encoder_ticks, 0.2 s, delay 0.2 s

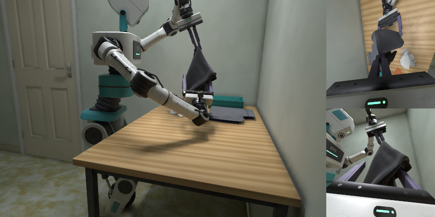R joints 56 40 -89 66 29 91 -124, 478 -112 1035, -5 78 63, 99 12 -7, 114. L joints 120 3 -80 75 95 -101 -20, 485 -46 1181, 37 -3 -93, -92 7 -37, 8. Torso joints 341. Base. Camera 411 -1249 1120, -9 97 -22, 100 9 2
2687,2503,1032,2797,2380,3078,642,114,3410,2080,1141,2903,3133,902,1818,8,341,0,0,2048

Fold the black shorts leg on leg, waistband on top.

2687,2503,1031,2798,2380,3078,641,114,3410,2081,1142,2904,3133,902,1818,5,341,0,0,2048
